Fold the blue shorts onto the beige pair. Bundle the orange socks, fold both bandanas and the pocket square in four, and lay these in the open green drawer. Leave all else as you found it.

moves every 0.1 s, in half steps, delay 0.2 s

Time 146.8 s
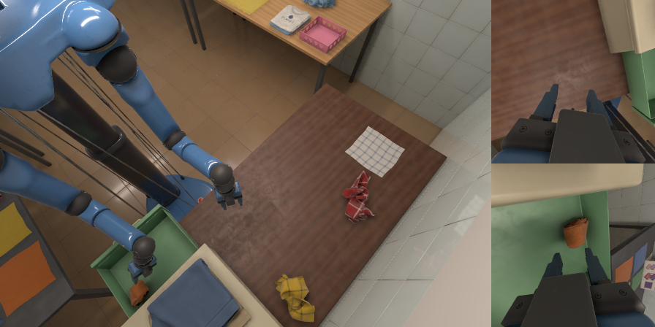C565 R367773252467587463437451440045e318718316 L465749318504599483403500476055e407716379

R495462516520500477500
R495462516520500475500
R495464516518498475500
R497474512515498479500
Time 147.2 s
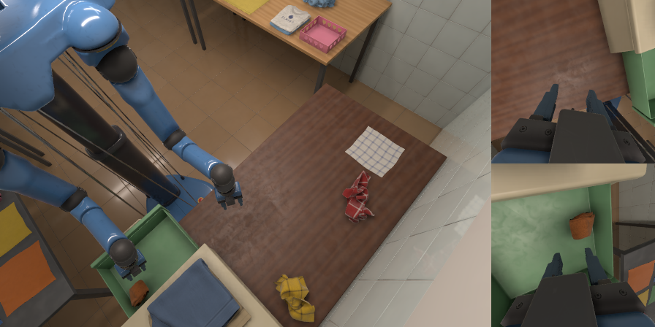C565 R366765256485596477430473434045e313718320 L465749318504599483403500476055e407716379

R499486508511498485500
R500494504
R500498500502500498500
hold
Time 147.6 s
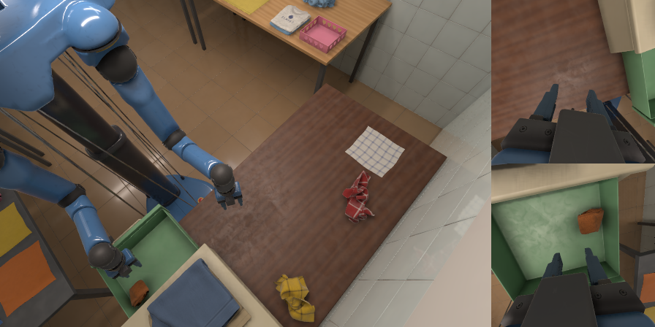C565 R365760258499599487428490431045e312718322 L465749318504599483403500476055e407716379

hold
B500501500
B502505500
B504514500
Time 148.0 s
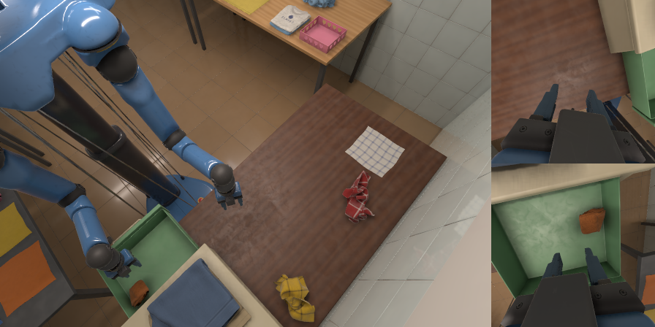C565 R365760258500599487428491431045e312718322 L465749318504599483403500476055e408716380

B508525500
R506498504500500502500 B511535500
B513543500
B515550500
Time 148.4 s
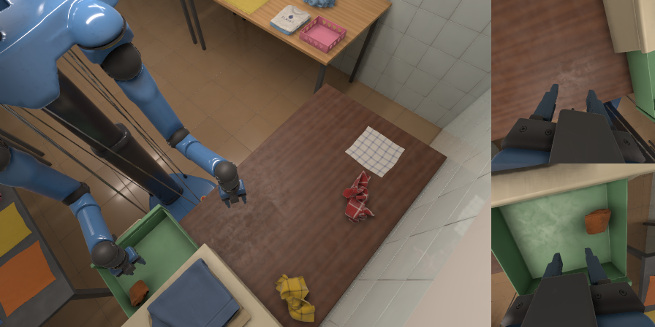C565 R373760262500599488428492431045e321718327 L473749322504599484403500476055e417716384

B517556500
B519559500
B519561500
B520563500
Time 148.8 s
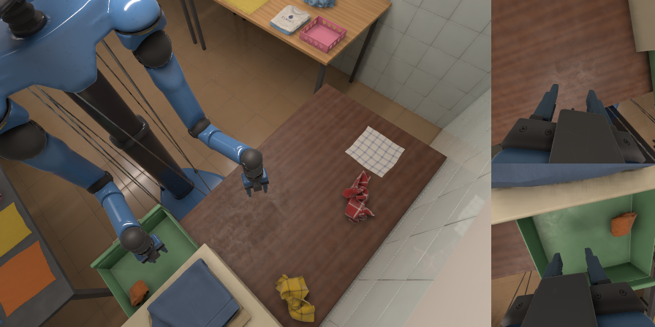C565 R397760274499599488428491431045e343718338 L497749334504599483403500476055e439716396

B519563500
B519560500
B517556500
B516551500
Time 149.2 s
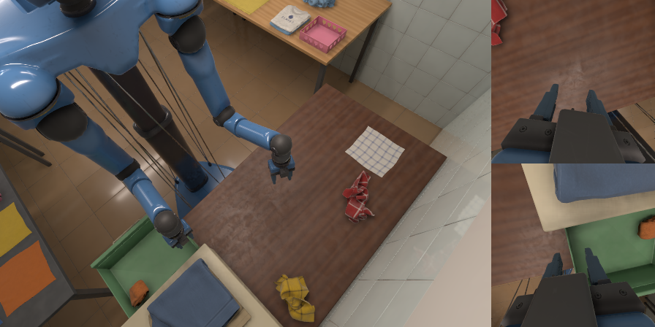C565 R423760287499599488428491431045e369718351 L523749347504599483403499476055e464716409

B513544500
B511535500
B508526500
B506517500
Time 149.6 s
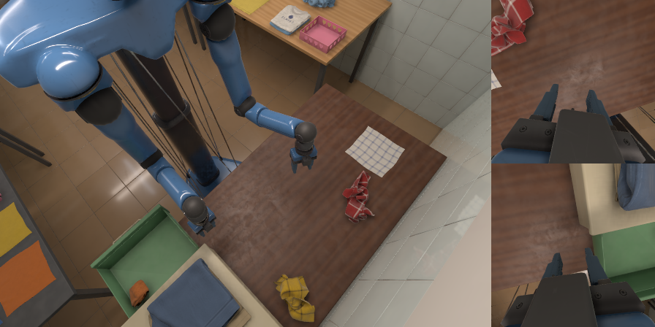C565 R441760297499599487428490431045e387718361 L541749357503599483403499476055e483716419

hold
hold
hold
hold
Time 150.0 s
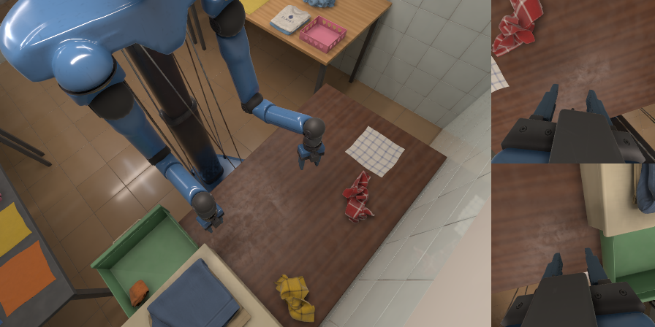C565 R445760299499599487428490431045e391718363 L545749359503599483403499476055e487716420

hold
hold
hold
hold
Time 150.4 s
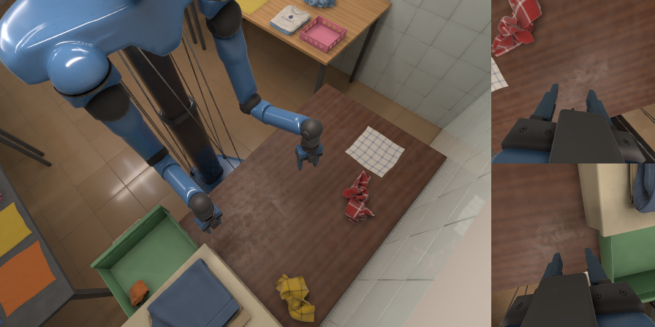C565 R444760299499599488428491431045e391718363 L544749359504599483403500476055e487716420

hold
hold
hold
R500506500e500506500 L500506500e500506500
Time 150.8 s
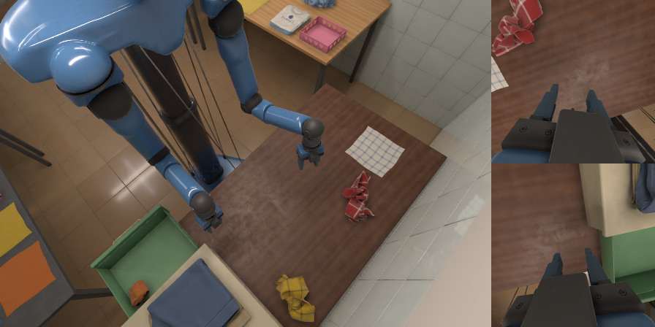C565 R445760299499599488428491431045e391718363 L545749359504599483403500476055e487716421

R502518502e500518500 L502520502e500518500
R502532502e500532500 L502532502e500532500
R500544500e500540500 L500544500e498540500
R498550498e498542502 L498550498e498542502
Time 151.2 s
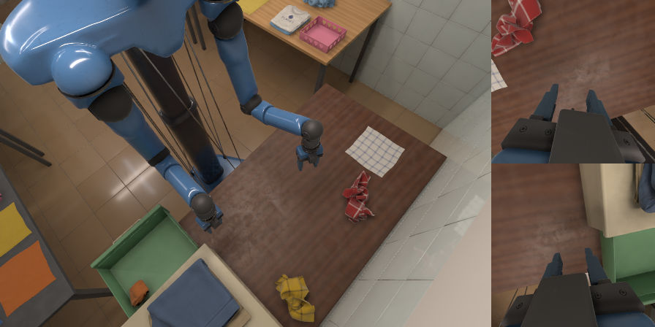C565 R445764299499599488428491431045e391722363 L545753359504599483403500476055e487720421

R498548498e498542502 L498548500e498542502
R500542500e500542500 L500540500e500542500
R500538502e500542500 L500538500e500542500
R500540502e500542500 L500540500e500542500
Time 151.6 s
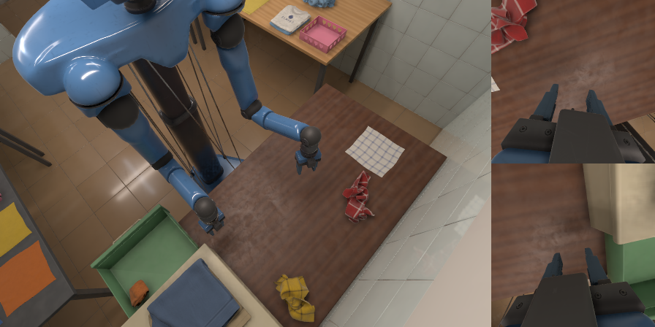C565 R445775299499599488428491431045e391731363 L545764359504599483403500476055e487729421

R500540500e500542500 L500540500e500542500
R500540500e500542500 L500540500e500542500
R500540500e500542500 L500542500e500542500
R500542500e500542500 L500542500e500542500
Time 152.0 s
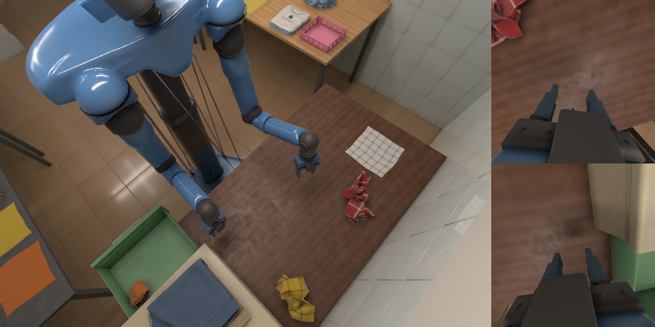C565 R445784299499599488428491431045e391740363 L545773359504599483403500476055e487738421

R500538500e500542500 L500538502e500542500
R500528500e502542498 L500528500e502540498
R500514500e502528498 L500514500e502526498
hold
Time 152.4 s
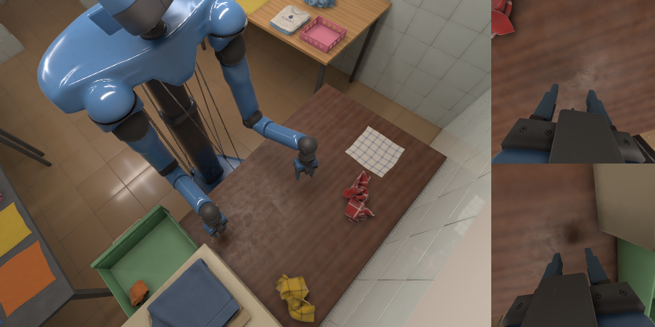C565 R445792299499599488428491431045e391749363 L545781359504599483403500476055e487747421

hold
hold
hold
R502500498500500500540 L500500498500500500538
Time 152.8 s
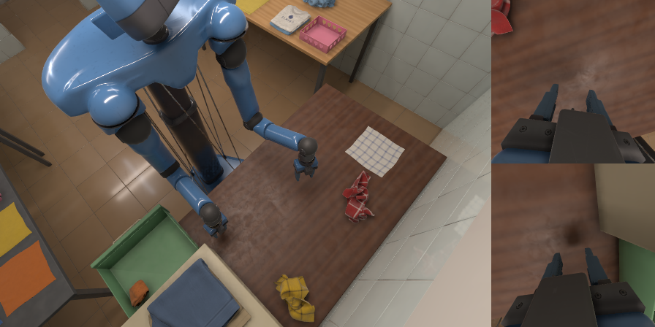C565 R445792299499599488428491431045e391750363 L545781359504599483403500476055e487748420

R515496491500500498540 L501496482500502498500
R531490480500500496540 L503492464498504498500
R550484466500500494539 L504488442498508496500
R565480455499498492500 L505484423498510494500
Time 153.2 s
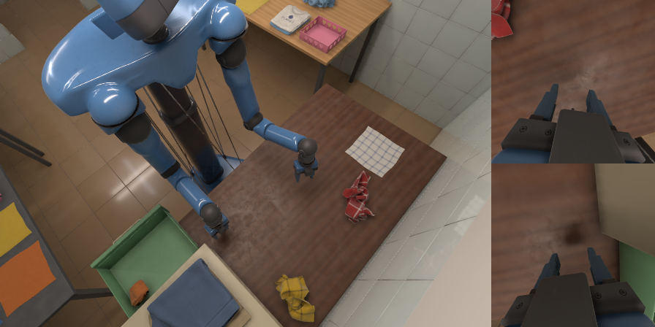C565 R448791297501599487428492431069e394751360 L545781355504598483403500478055e488748418

R573478451497498490500 L504484416496512494500
R573480453497498490500 L504486414496512494500
R571480453499500490500 L502488414496512494500
R569482453497500488500 L500490414495512492500
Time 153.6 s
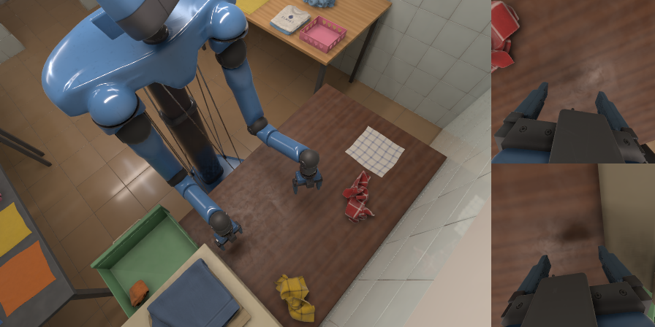C565 R463787287507599486429496430094e404750349 L546777337507598480401504486093e494744408

R569484451497498488500 L498494414495510490500
R569488451495498490500 L498496414495510490500
R567490451493500490500 L498500414495512488500
R567490453491500491500 L496502412495512484500
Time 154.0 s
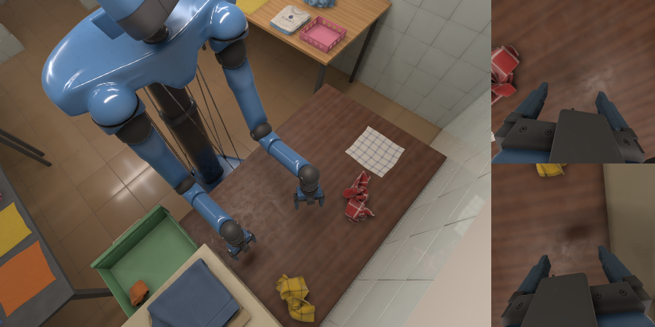C565 R478783276515598484429500430094e415747339 L546776318511597477401510494093e497739397

R567490451491500491500 L494502412493510482500
R563490453491500491500 L492504414493510482500
R563492453491500491500 L490508414495510482500
R559494456491500491500 L490510418495510484500
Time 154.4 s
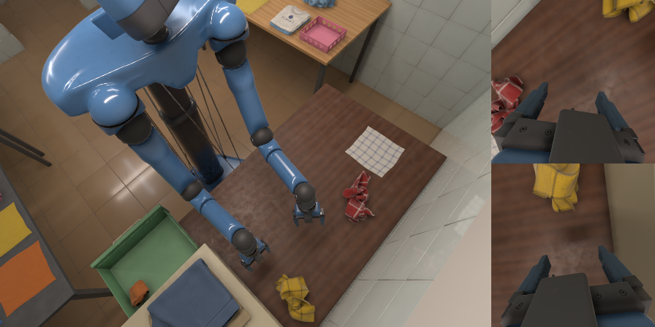C565 R493782265521595479429500430094e424742332 L545777299521594471402522502093e497733386

R548496463491500493500 L491508434495508486500
R532496474 L493508454495506490500
R515498489498500498500 L494504476498504494500
R504498498498500498500
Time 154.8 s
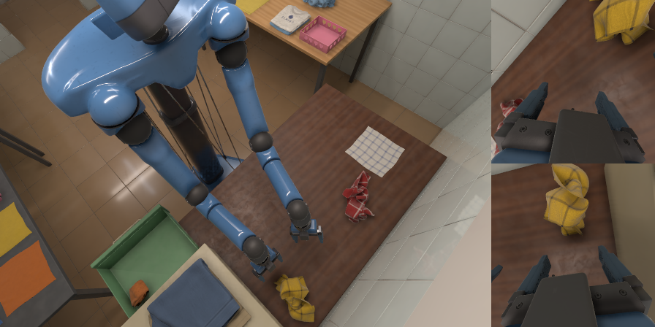C565 R504781257526593474429500430094e430737326 L543779284528590467405532507093e496727377

hold
hold
hold
hold
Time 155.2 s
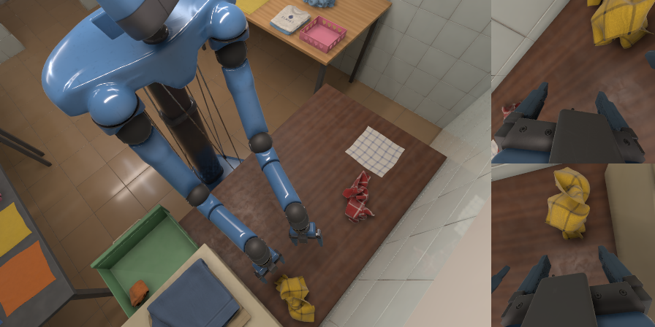C565 R504781257526593473429500430094e431737326 L542779283529590467406533508093e496727377

L502500500
hold
hold
hold
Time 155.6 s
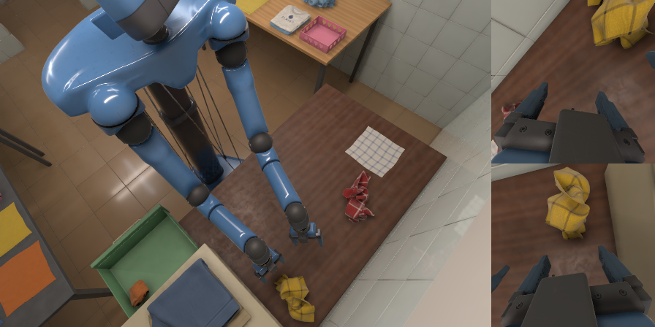C565 R504781257526593473429500430094e431737326 L543779283529590467406533508093e496727377

R505506488504500502500 L506504494504510500500
R512514475506500506500 L511510485508518497500
R516514469507500508500 L513512481510522497500
R514516469507500508500 L513512481510522497500
R514514469506500506500 L513510483510524497500
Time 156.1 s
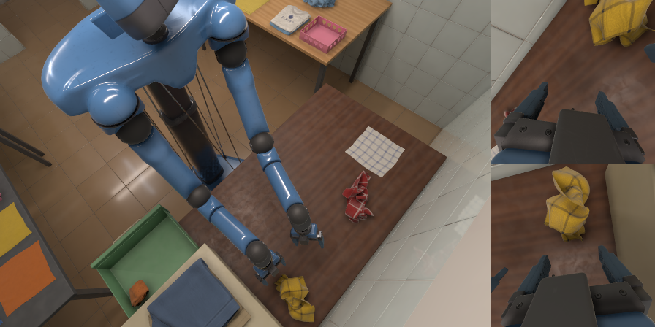C565 R506783253524594476429500430094e435733321 L544781281527591468407533517093e498722373

R512512473506500506500 L509508485510522497500
R507506483 L505504492506512498500
hold
hold
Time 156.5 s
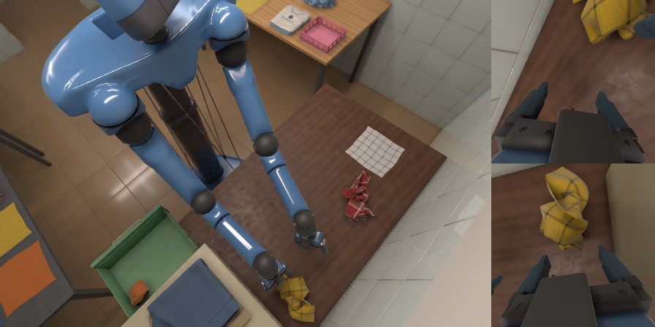C565 R509786247519596481429500430094e441725314 L547783277523593471412533534093e502714367

hold
hold
hold
R494504504496496498460 L498498506
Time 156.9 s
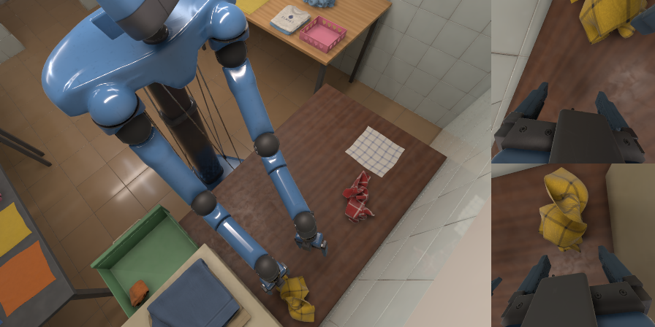C565 R509786247519596481429500430094e441725314 L547783277524593471412533535093e502714367

R489510509494492496460 L497498514500496502500
R481518513490488497460 L498496524502492504500
R477520514486484495500 L496492528502490504500
R475522514483482493460 L494494532502488506500
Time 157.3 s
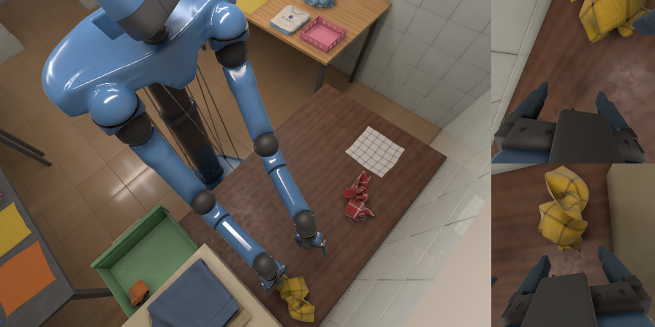C565 R507788248522595478432499427094e437730318 L546783279523593471411532533093e501717369

R479522512481480491460 L494494534502488506500
R485520509481480491467 L494494534502488506500
R492518507481482493500 L493494537503488508500
R498518502488488497500 L491492537501486508500
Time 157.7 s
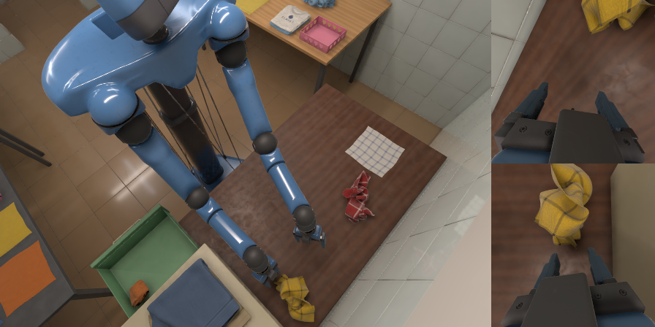C565 R502792250530590470443492418047e427739326 L545781286522594475408528526093e499723375

R500520500 L489492539499484508500
R504518498 L487492539499484510500
R506514496 L487492537499484510500
R508508493 L488494531499486508500
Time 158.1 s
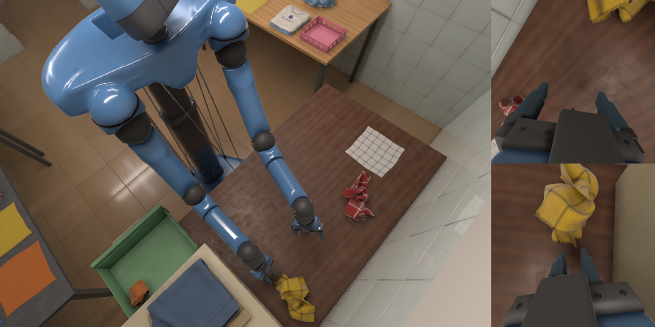C565 R502797251535587466448487415030e426740328 L543780295519596477404522515093e498729381

R508506493 L492496523500490506500
R504502496 L495496512
L498498502
L500500500500500500500
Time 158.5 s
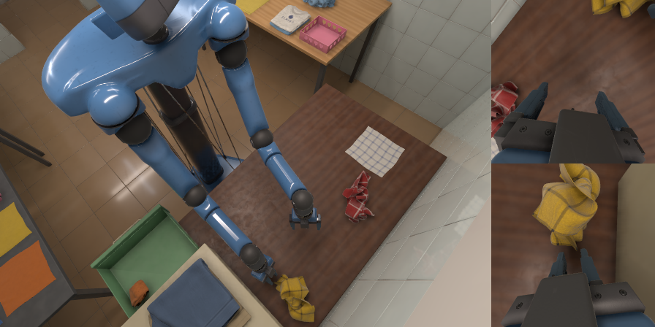C565 R503799249534588466448487415030e427739326 L541778301515596478402517506093e497732385

R500500500 L500500500
R500502500
R504510496
R507520491
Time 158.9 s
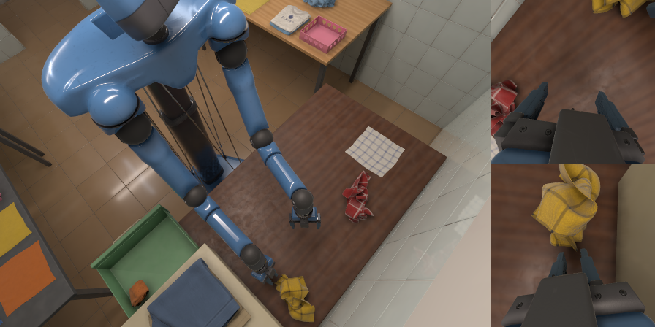C565 R503799249534588466448487415030e427739326 L541778301515596478402517506093e497732385

R509526491500498500500
R509526491
R506514494500500498500
hold
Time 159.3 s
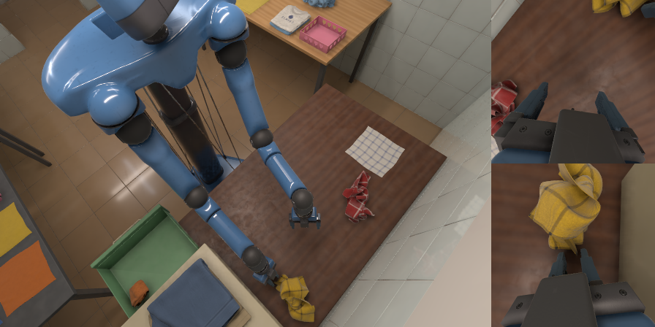C565 R505804248535588466449487415030e430736323 L541778301515596478402517506093e497732385

R498500502
hold
hold
hold
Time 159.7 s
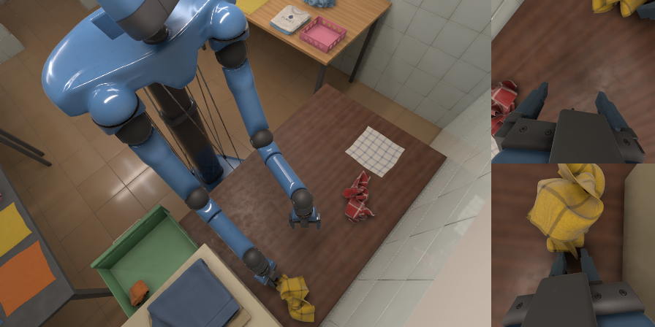C565 R505805247535587466449488415030e430736323 L541778301515596478402517506093e497732385

R500500500500500500490
hold
hold
hold
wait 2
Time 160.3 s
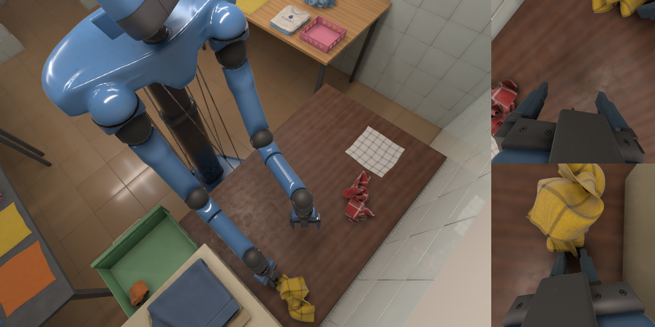C565 R505805247535587466449488415020e430736323 L541778301515596478402517506093e497732385

R500498500500500500490
hold
hold
R500500502
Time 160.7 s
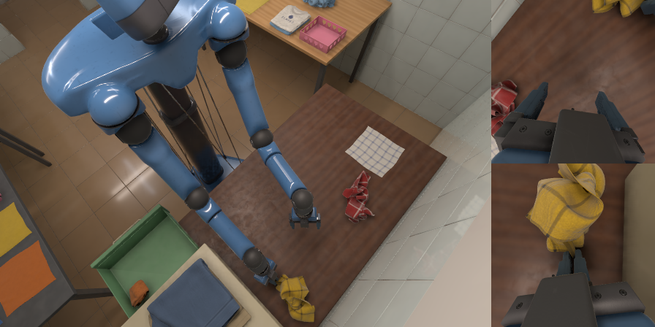C565 R506805247535587466449488415009e430736323 L541778301515596478402517506093e497732385

R500500502500500500495
R500500500500500500495
hold
hold
hold
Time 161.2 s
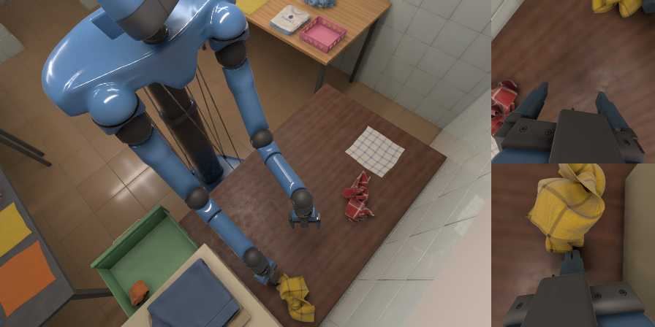C565 R506805247535587466449488415002e430736323 L541778301515596478402517506093e497732385

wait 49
R496490506502502500500
R491480511506502500500
R485470519506504498500
R482464527506504498500
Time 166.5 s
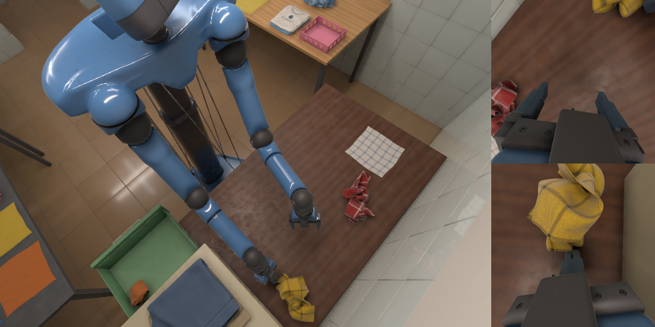C565 R505803248535588468448490415002e429737324 L541779301515596478402517506093e497732385

R480464535506504498500
R483464537506504498500
R487468539504504498500
R489470541504502498500
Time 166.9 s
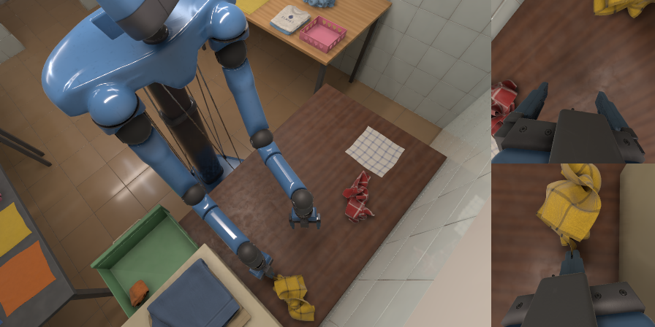C565 R501795255536588470445494417002e424741330 L541778301515596478402517506093e497732385

R489474543504502498500
R489474543504502498500
R489472543504502498500
R489474543504502498500
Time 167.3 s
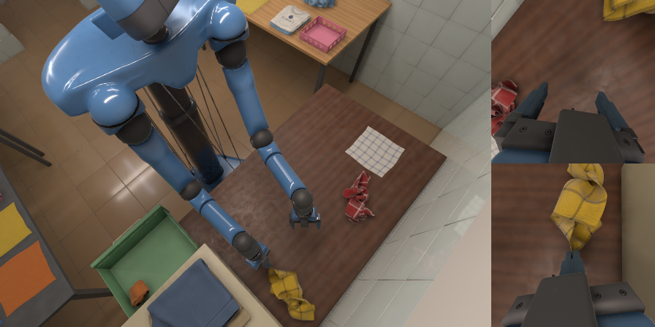C565 R498789264537589472443497418002e419745336 L541779301515596478402517506093e497732385

R490480535502502498500
R494484525502502498500
R499492512
R500498504
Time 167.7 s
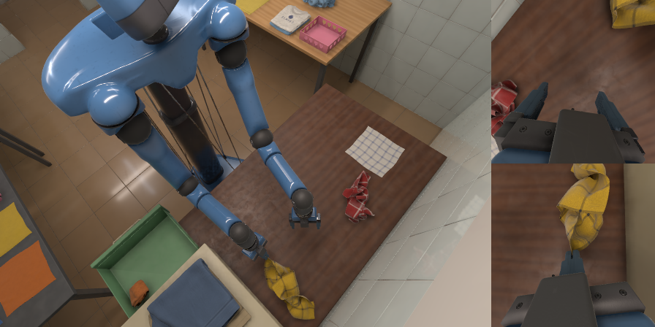C565 R496784272538588473442500419002e415747341 L541778301515596478402517506093e497732385

hold
hold
hold
hold
hold
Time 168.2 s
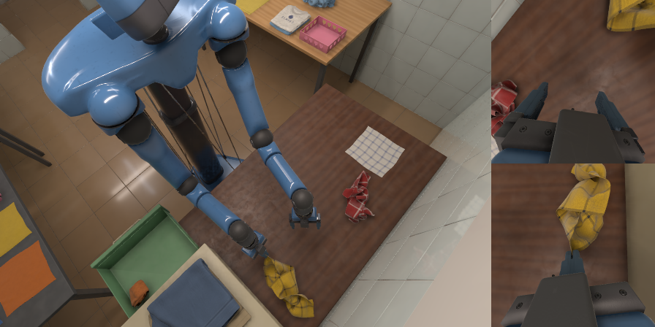C565 R496784273538588473442500419002e415747341 L541778301515596478402517506093e497732385

hold
R500498500 L500498500
R500488500e500488500 L500488500e500490500
R500474500e500474500 L500474500e500474500
R500462500e500462500 L500462500e500462500
R500452502e502458498 L498452502e500458500
R500446502e502458498 L498446502e500458500
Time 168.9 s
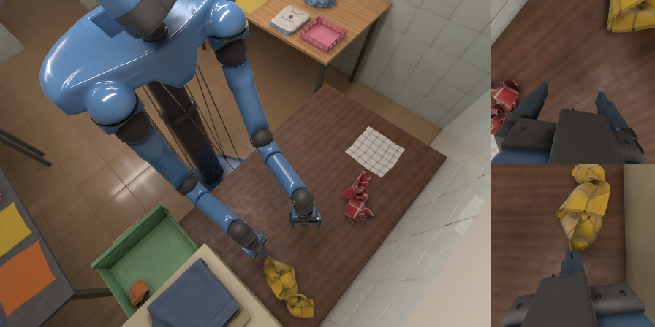C565 R496780272538588473442500419002e415742341 L541775301515596478402517506093e497727385

R498452500e502458498 L500452500e500460500
R500458500e500460500 L500458500e500460500
R500462500e500460500 L500462500e500460500
R500462500e500460500 L500462500e500460500
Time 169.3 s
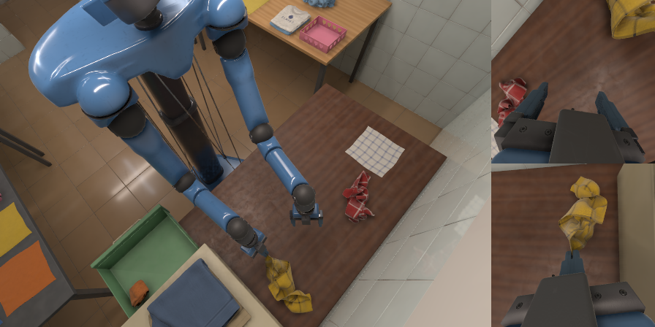C565 R496769273538589473442500419002e416733340 L541764301515596478402517506093e497718385

R500462500e500460500 L500462500e500460500
R500460500e500460500 L500460500e500460500
R500458500e500460500 L500458500e500460500
R498458500e500460500 L500458500e500460500
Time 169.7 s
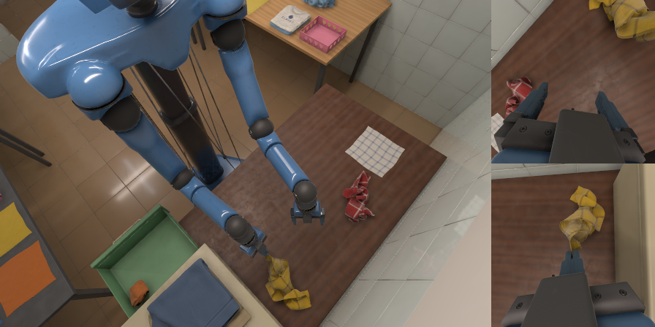C565 R496761272538588473442500419002e416724340 L541755301515596478402517506093e497710385

R500464500e500460500 L500464500e500460502
R500474500e498460502 L500474500e498462502
R500486502 L500488502
hold
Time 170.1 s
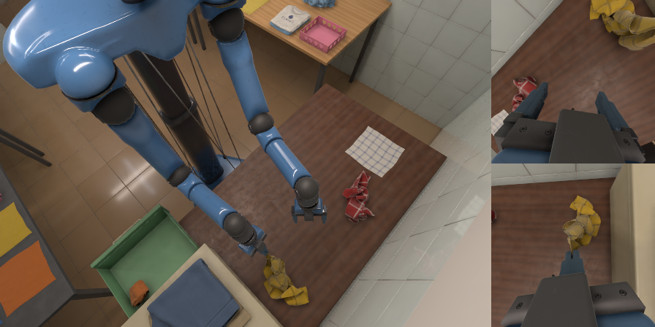C565 R496752272538588473442500419002e415715340 L541747301515596478402517506093e497701385

hold
L500496498
hold
hold
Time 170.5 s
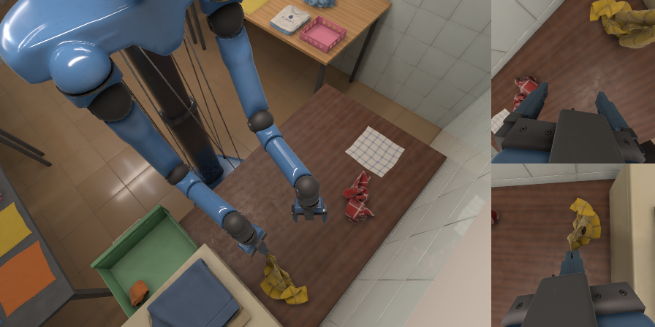C565 R496752273538588473442500419002e415715341 L541746301515596478402517506093e497700385

hold
hold
R500494506 L503500514498500500500
R501488512498498498500 L506502530496500502500
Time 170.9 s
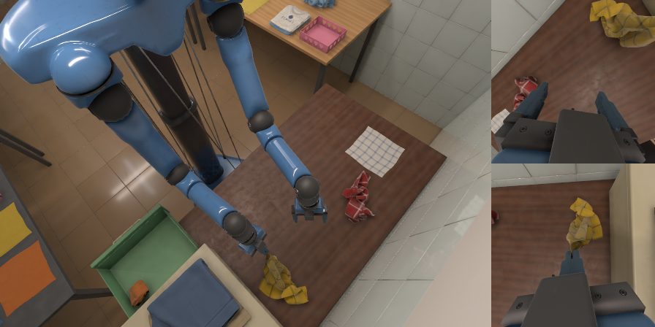C565 R496752273538588473442500419002e415715341 L541746301515596478402517506093e497700385

R499482520 L509506547496502504500
R502476526498498496500 L510506559494502506500
R504472528498498496500 L513506565492502507500
R504474530498496496500 L513508565492502507500
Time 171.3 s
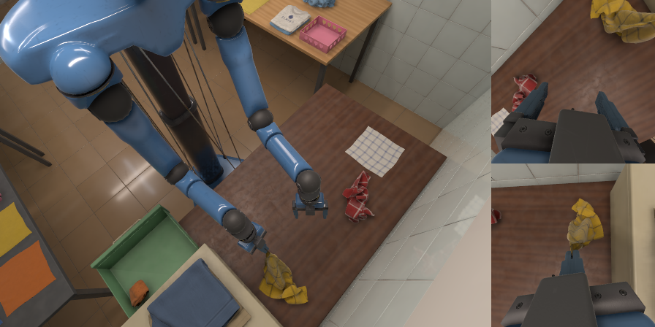C565 R496749276539588473443500418002e414715343 L542747308513596475401515506093e496705393

R504474530498496496500 L510510563494502506500
R506474530498498496500 L510508563494502506500
R508472532498498496500 L508508564492502507500
R506470534498496496500 L508510564492502507500
